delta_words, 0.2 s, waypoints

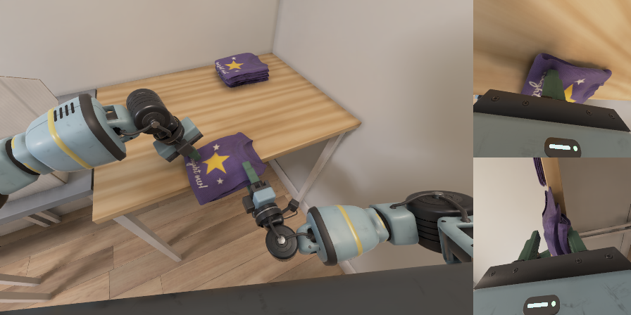R 29 449 299, -35 0 94, 0 100 -1, 50. L -122 435 346, 28 94 20, 78 -34 53, 0. Base. Head -5 52. Camera 459, 0 79 62, 100 0 0

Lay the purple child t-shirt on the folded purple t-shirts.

R up 3 tipaway 0 close 6 L right 0 B500500500
